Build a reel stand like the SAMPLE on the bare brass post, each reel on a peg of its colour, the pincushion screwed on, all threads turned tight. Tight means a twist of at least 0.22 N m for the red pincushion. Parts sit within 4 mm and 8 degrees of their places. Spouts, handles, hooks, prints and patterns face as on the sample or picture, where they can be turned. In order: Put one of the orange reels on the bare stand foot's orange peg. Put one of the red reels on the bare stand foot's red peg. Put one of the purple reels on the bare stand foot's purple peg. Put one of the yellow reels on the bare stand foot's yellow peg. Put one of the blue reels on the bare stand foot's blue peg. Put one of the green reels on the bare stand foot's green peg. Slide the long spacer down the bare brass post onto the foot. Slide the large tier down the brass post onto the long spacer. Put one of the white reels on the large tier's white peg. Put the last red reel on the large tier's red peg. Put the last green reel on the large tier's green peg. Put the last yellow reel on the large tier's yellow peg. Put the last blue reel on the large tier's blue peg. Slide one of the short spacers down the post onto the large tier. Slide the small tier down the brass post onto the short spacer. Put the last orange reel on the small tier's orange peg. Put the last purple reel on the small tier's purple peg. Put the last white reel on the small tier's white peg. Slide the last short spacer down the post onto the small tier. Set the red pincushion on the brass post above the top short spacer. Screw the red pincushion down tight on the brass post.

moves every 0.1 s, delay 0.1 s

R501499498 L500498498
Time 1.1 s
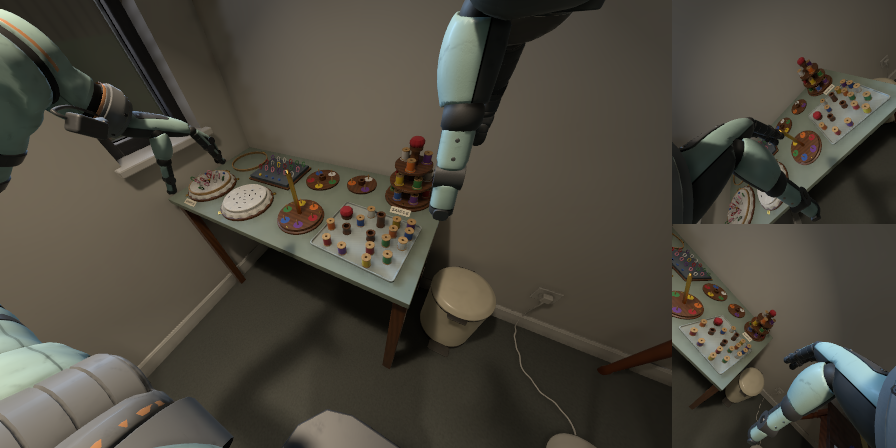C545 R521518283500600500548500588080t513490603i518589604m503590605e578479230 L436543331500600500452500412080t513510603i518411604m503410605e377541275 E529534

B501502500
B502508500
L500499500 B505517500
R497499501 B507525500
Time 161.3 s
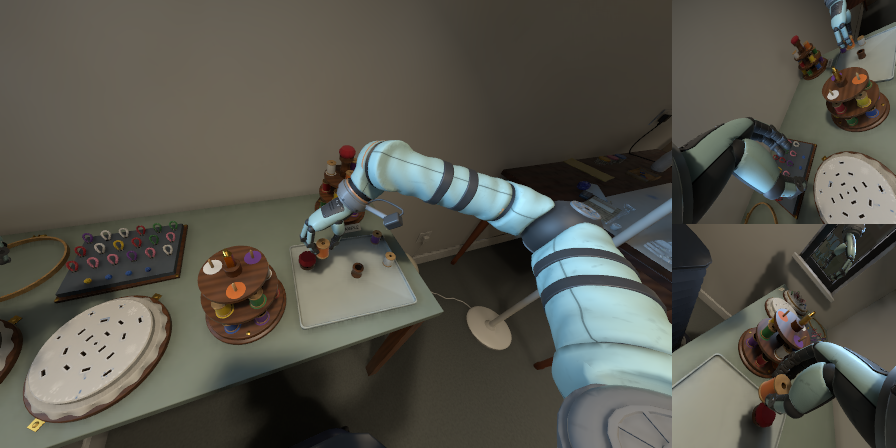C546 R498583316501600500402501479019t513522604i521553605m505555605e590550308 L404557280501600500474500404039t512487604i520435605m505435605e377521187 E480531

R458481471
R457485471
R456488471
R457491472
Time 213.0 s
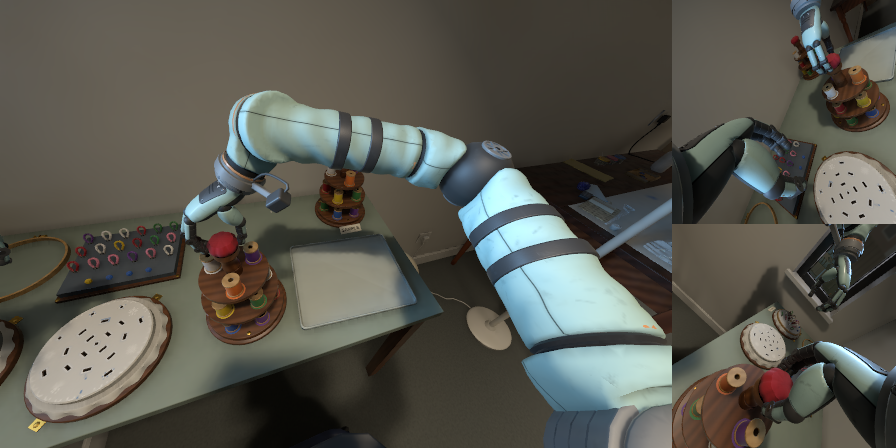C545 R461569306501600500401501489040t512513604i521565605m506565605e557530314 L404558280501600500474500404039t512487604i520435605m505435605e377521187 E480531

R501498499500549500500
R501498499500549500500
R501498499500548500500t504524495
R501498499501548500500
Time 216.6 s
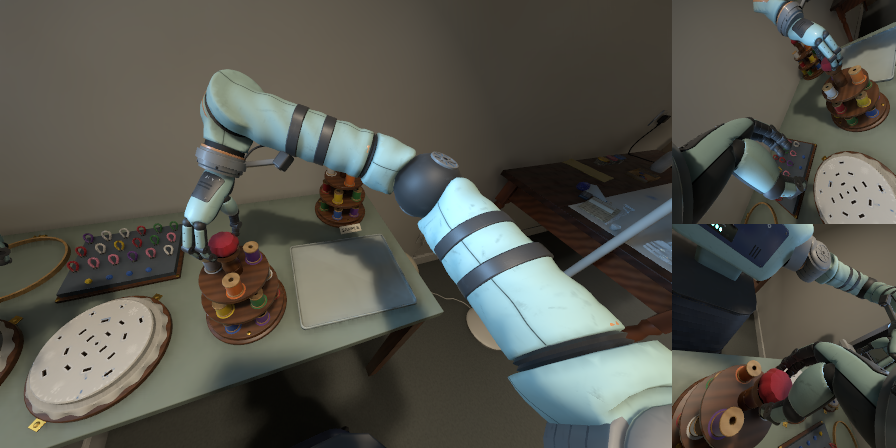C545 R461569305500600499456500410043t512510605i520566606m506566606e539540313 L404557280501600500474500404039t512487604i520435605m505435605e377521187 E480531

R502499500500526500500t502523495i499488498m499487496
R502499500500537500500
R502499499500545500500t502523495i498487498m499486496
R502498499500548501500
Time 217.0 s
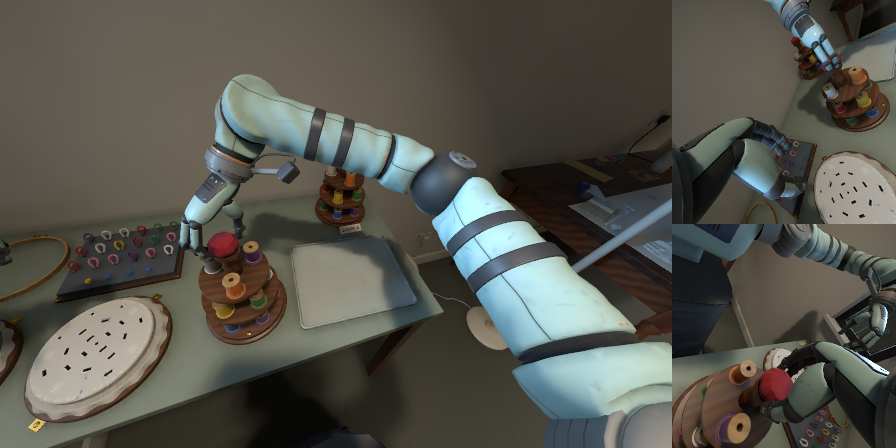C545 R461569306501600500421501439039t513513604i521565605m505565605e551538315 L404557280501600500474500404039t512487604i520435605m505435605e377521187 E480531

R502498499500548501500
R502498499500548500500
R502498499500549500500
R501499499500549501500
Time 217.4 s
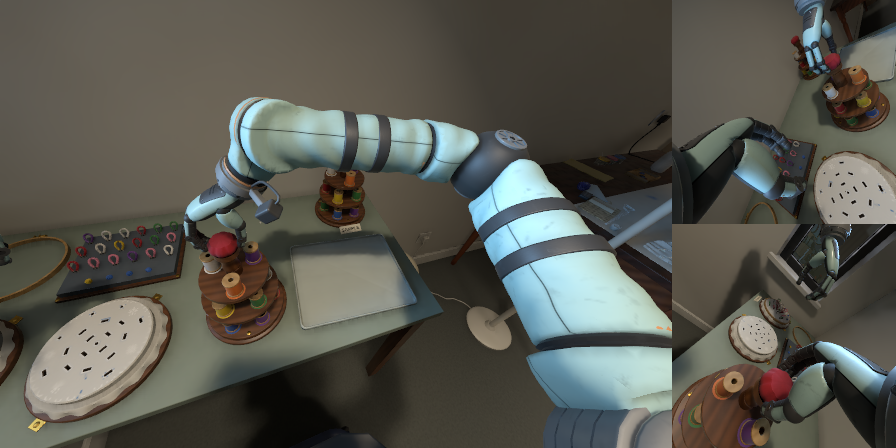C545 R461569306501600500400501498039t512513604i520565605m504565605e557529314 L404558280501600500474500404039t512487604i520435605m505435605e377521187 E480531

R501499499500548501500
R501498499500548500500
R501498499500549500500
R501498499501549500500
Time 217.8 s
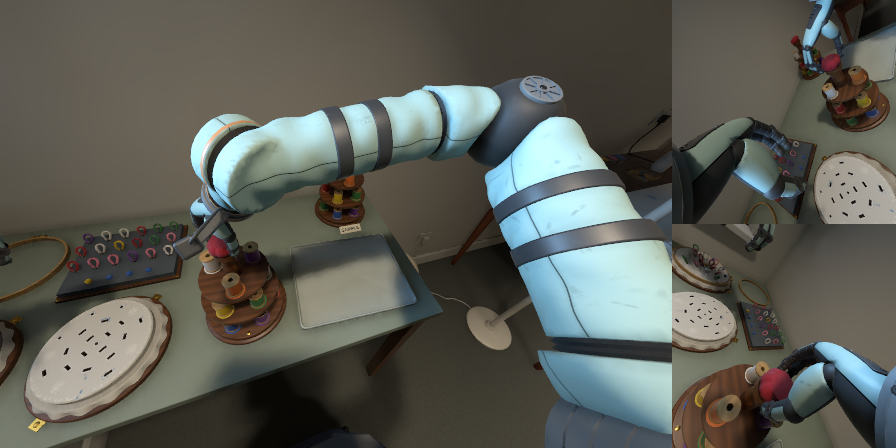C545 R461570306500600499425501566039t512512604i520565605m504564605e551514309 L404558280501600500474500404039t512487604i520435605m505435605e377521187 E480531

R501498499501549499500
R501498499501549500500
R501498499501547500500
R501498499500541500500
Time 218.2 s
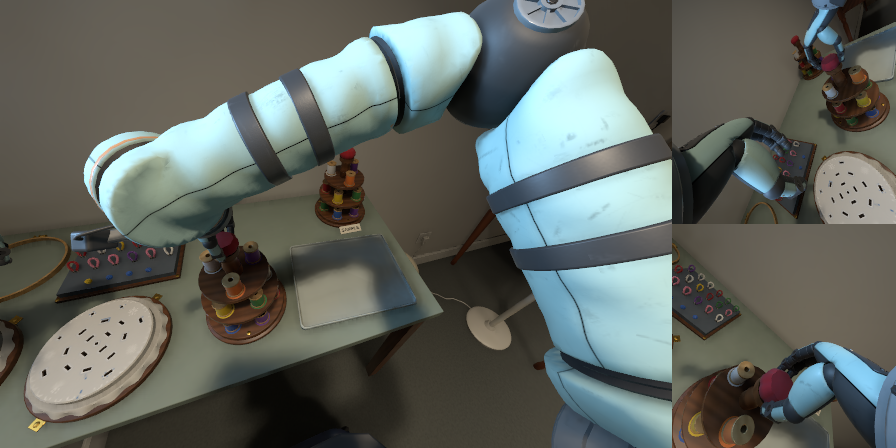C545 R461570306500600499489501599039t512512604i520565605m504564605e533500298 L404558280501600500474500404039t512487604i520435605m505435605e377521187 E480531

R501498499500533500500t501518497i499491499m501490498
R501498499501519500500t501506500i500497500m500497500
R501498499501505500500t500499500i500501500m500501500
R501499499500497500500t501499500i500501500
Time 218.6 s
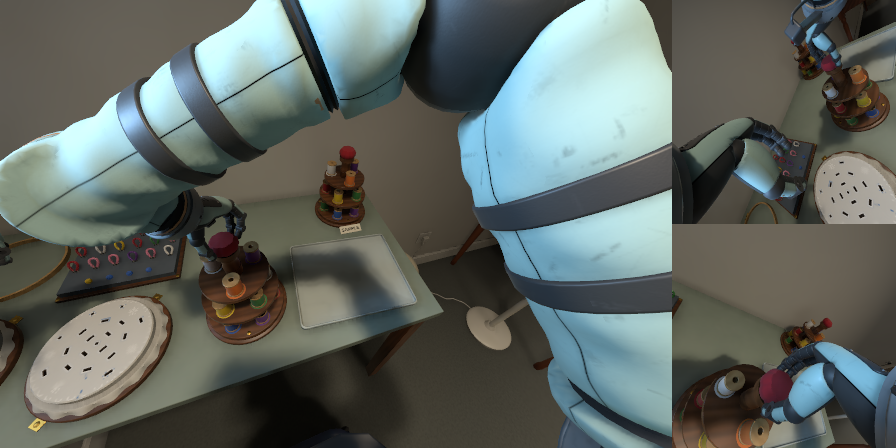C545 R462569306500600500536500593041t511511605i520565606m505565606e522495288 L404558280501600500474500404039t512487604i520435605m505435605e378521187 E480531

R501499499500492500500t501499500i500502500m500501500
R501499499500481500500t501498500i500502500m500502500
R501499499500469500500t500495500i500505500m500505500
R502499499500458500500t501495500i500506500m500507500
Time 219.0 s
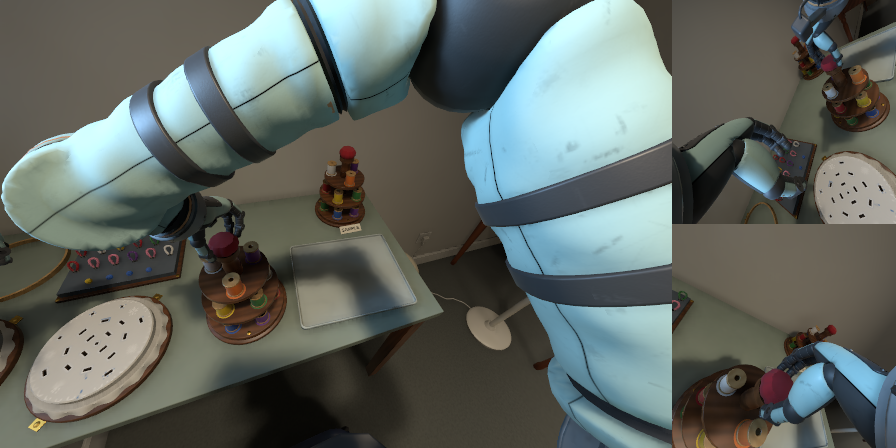C545 R461570306500600500515500599046t512509605i520568606m505568606e529497293 L404558280501600500474500404039t512487604i520435605m505435605e378521187 E480531

R502498500500451500500t501497500i500504500m501505500
R502498500500448501500m501502500
R502499500500447501500
R502499500500446500500
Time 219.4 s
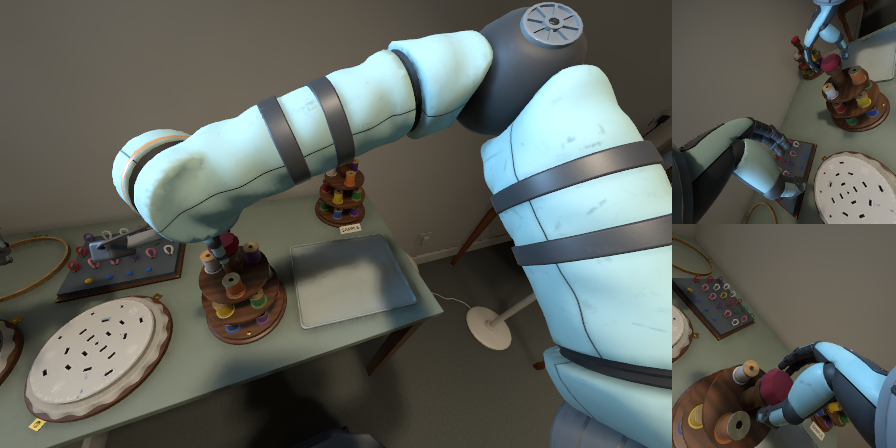C545 R461570306500600500443500582055t513505605i520573606m505573606e548510308 L404557280501600500474500404039t512487604i520435605m505435605e377521187 E480531

R501499499499446500500t500501500
R501499500499447501500
R501499500500447501500
R501499500499447501500
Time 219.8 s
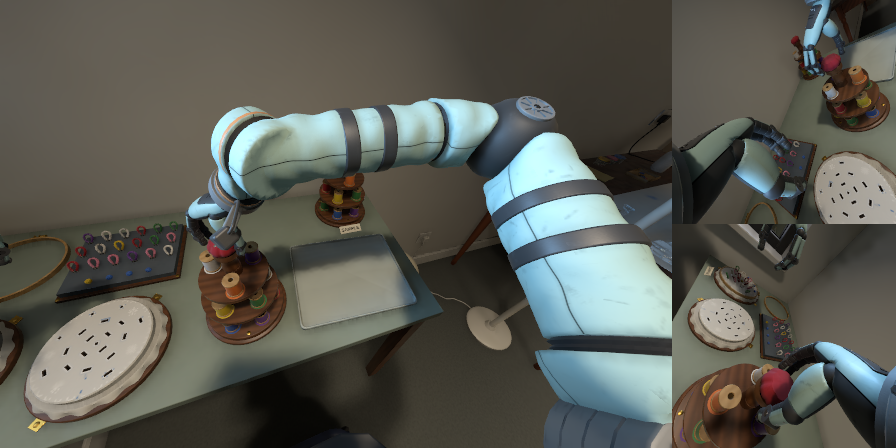C545 R461570305501600500403501525054t513506605i520573606m506573606e557523313 L404557280501600500474500404039t512487604i520435605m505435605e377521187 E480531

R500499500499447500500
R500499499500446500500
R501499498500447501500t500502500i500499500m500497500
R501499499500454501500t500504500i500496500m500495500
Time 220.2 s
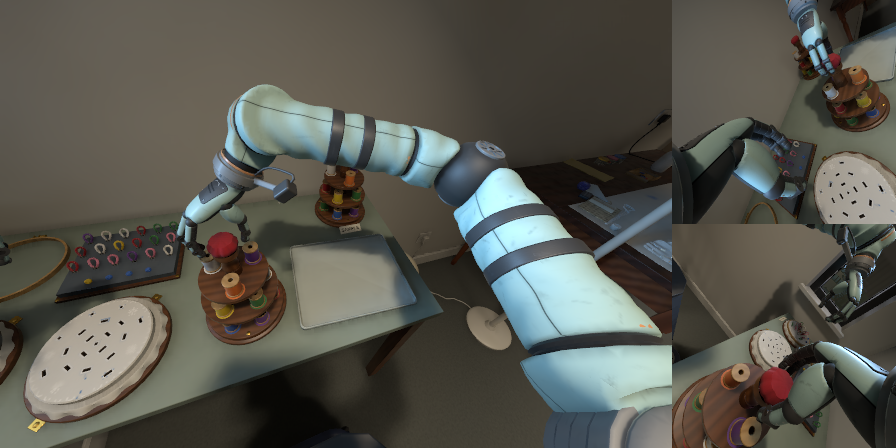C546 R461570306501600500416501446054t513506605i520573606m506573606e551536315 L404557280501600500474500404039t512487604i520435605m505435605e377521187 E480531

R501498499500464500500t500504500m500495500
R501498499500480500500t500504500i500496500m500495500
R502499499501493500500t500504500i500496500m500494500
Rt500504500i500495500m500494500
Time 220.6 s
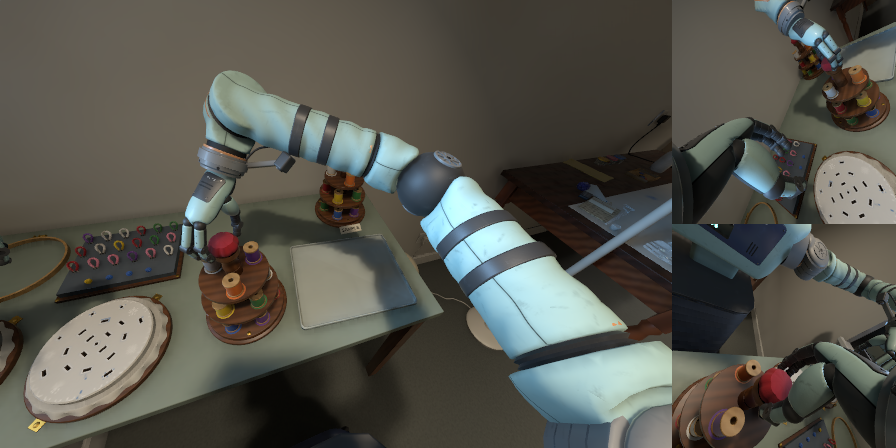C545 R461570306499600499455499410044t513510605i520568606m505567606e539539313 L404558280501600500474500404039t512487604i520435605m505435605e378521187 E480531

Rt500499500i500495500m500499500
R502499499500503499500t500505500i500498500m500496499
R502499500500514499500t501514498i499494499m500492497
R502499500500527500500t502523495i499490498m500488496
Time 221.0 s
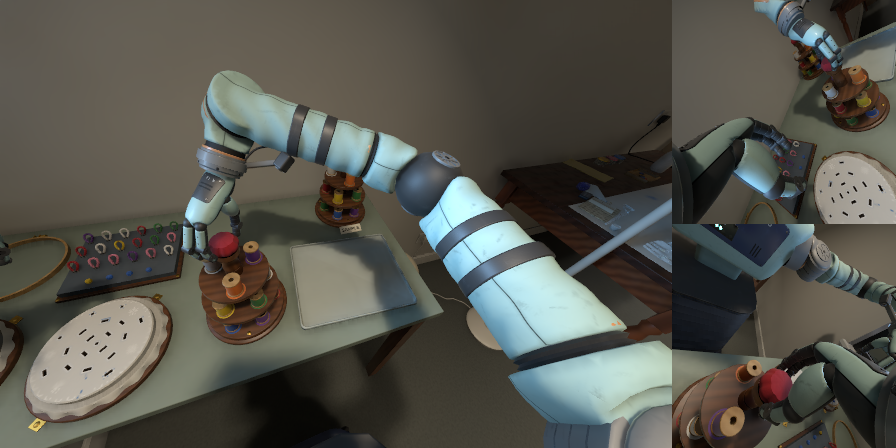C545 R461570305500600500455500411043t512510605i520566606m505566606e539539313 L404558280501600500474500404039t512487604i520435605m505435605e378521187 E480531

R502499500500538500500t503524495i499489498
R502498500500545500500t503523495
R502498499501548500500m499488497
R502498499501548501500
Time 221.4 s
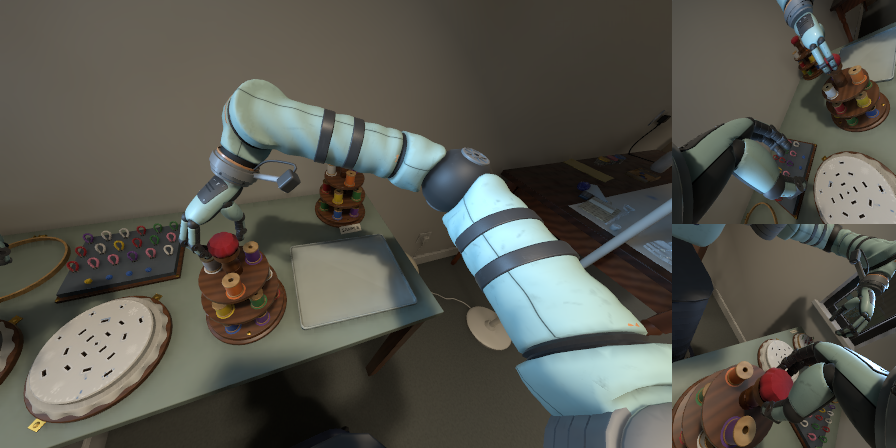C546 R461570306501600500411501454040t512513604i521566605m506565605e554535315 L404557280501600500474500404039t512487604i520435605m505435605e377521187 E480531

R501498499500548501500
R501498499499549501500
R501498499500549501500
R501498498500548500500
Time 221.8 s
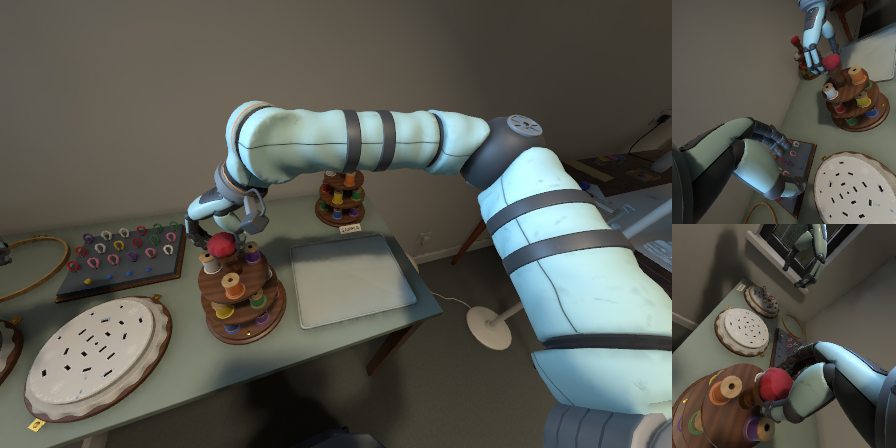C545 R461570306501600500401501517040t512513604i520566605m505565605e557524313 L404557280501600500474500404039t512487604i520435605m505435605e377521187 E480531

R501498498500548500500
R501498499501548500500
R500498499501549500500
R500498499500549500500
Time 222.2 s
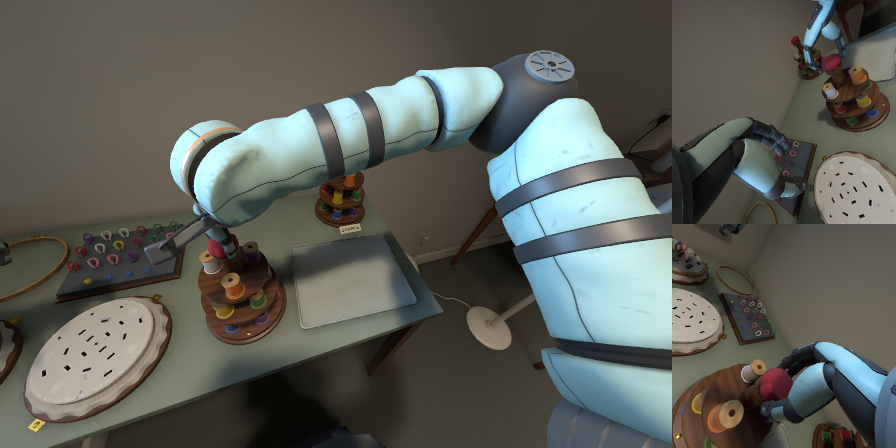C545 R461570306500600499438501579040t512513604i520566605m505565605e547509307 L404558280501600500474500404039t512487604i520435605m505435605e377521187 E480531

R501498499500548500500
R501498499501547499500
R500498499501542499500
R500497499501533500500t502517497i499492499m501491498
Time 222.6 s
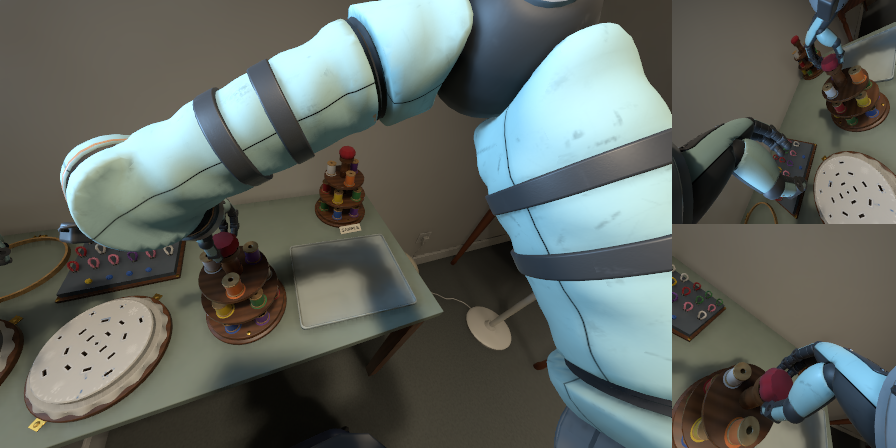C545 R462570306500600500514500599040t512513604i520565605m504565605e525496290 L404558280501600500474500404039t512487604i520435605m505435605e377521188 E480531

R501497500500518500500t501506500i500497500m500497500
R501498500500504500500t501500500i500501500m499500500
R501498499500497500500t501499500m500501500
R501498499500492500500t501499500i500502500m500502500
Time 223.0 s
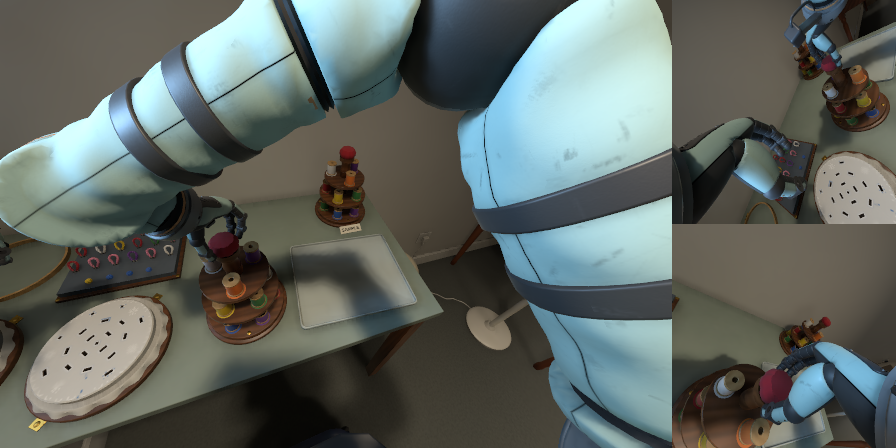C545 R462570306500600500535500594043t511510605i520566605m504566606e522495287 L404558280501600500474500404039t512487604i520435605m505435605e377521187 E480531

R501499499500481501500t501498500i500503500m500502500
R501499499500470501500t500495500i500506500m500505500
R502499499500459500500t500495500m501505500
R502499499500450500500t501497500
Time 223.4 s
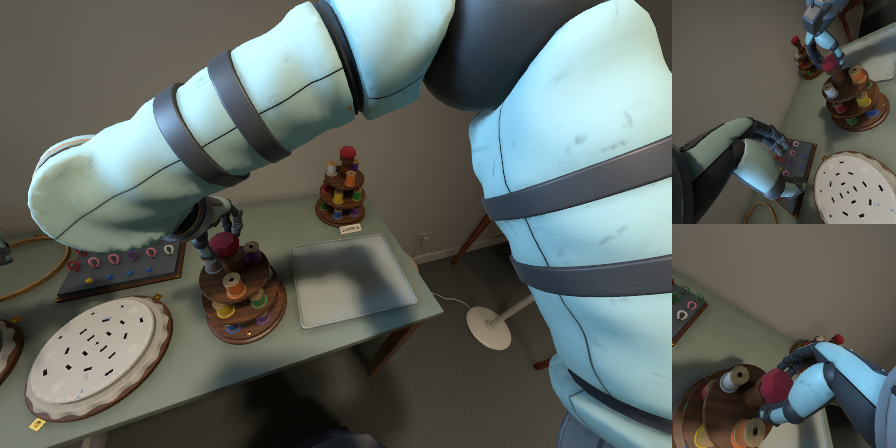C545 R462570306500600500508500600048t512508605i520570605m504569606e528496293 L404558280501600500474500404039t512487604i520435605m505435605e378521188 E480531

R502499500500447500500
R502499500500447501500t501500500
R501499500499446501500
R501499500499446500500
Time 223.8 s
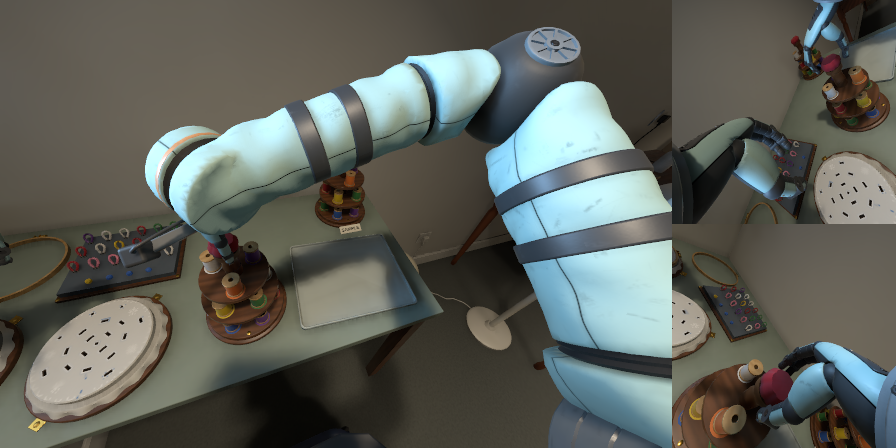C545 R461570305500600500428500569054t513505605i520573605m505572606e552514309 L404557280501600500474500404039t512487604i520435605m505435605e377521187 E480531

R501499500500447500500
R501498500500447501500
R501499499499447501500
R501499499499447501500
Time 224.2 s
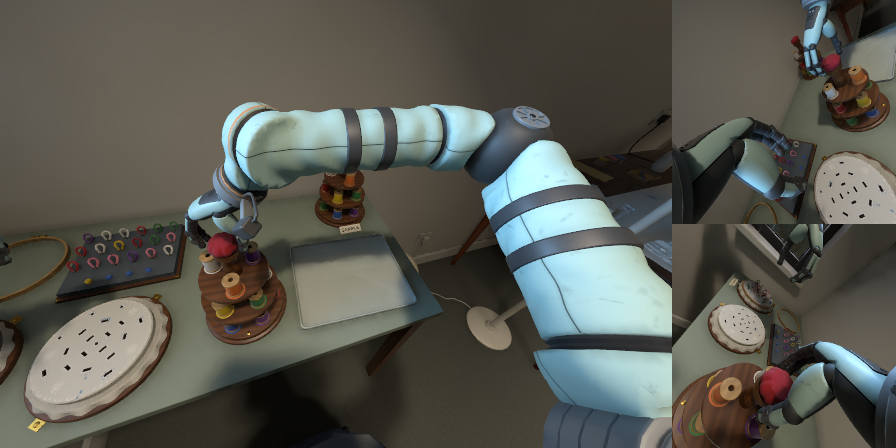C545 R461570306501600501400501495054t513505605i520573605m505572606e557530314 L404557280501600500474500404039t512487604i520435605m505435605e377521187 E480531

R501499500499446500500
R500499499499447500500t500503500i500497500m500497500
R500499498500454501500t500505500i500495500m500495500
R501498498500464501500m500495500
